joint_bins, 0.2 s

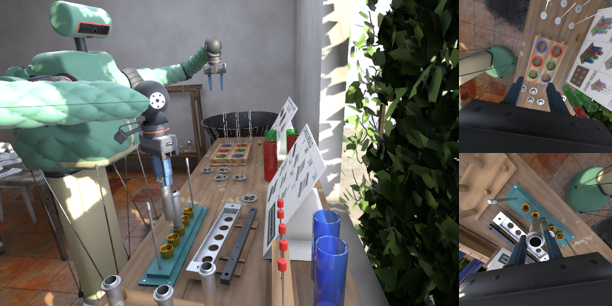R joints 112 75 -114 129 -87 84 -7, 577 -383 226, 0 0 -100, -86 51 0, 34. L joints 123 88 -102 136 -74 103 -30, 465 433 373, 0 0 -100, 99 17 0, 46. Torso joints 742. Camera 946 -962 510, -28 90 -32, 96 27 -7

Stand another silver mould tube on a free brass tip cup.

127 127 120 128 122 121 129 53 129 128 129 128 129 129 128 108 126
